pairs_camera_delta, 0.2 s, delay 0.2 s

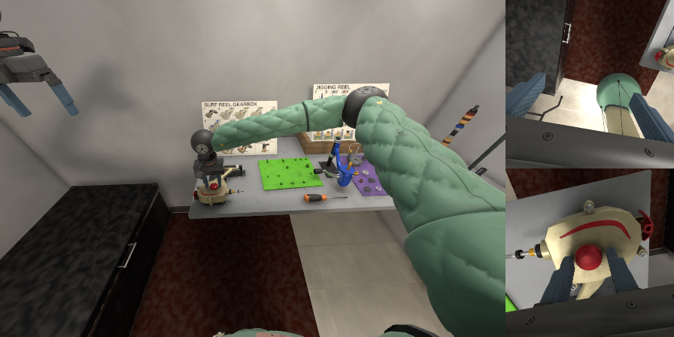R -166 67 729, 0 75 66, -100 6 -7, 42. L -533 -151 451, 0 75 66, 100 -4 5, 110. Base. Head -4 41. Camera 1421, 0 -75 -66

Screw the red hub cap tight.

R: position x=+1 y=+3 z=+1 rotation rx=+0.1 ry=-39.3 rz=-34.4 | L: position x=+1 y=+3 z=+1 rotation rx=-0.1 ry=+0.0 rz=+0.0 | base forward=+0 left=+0 turn_left=+0.0
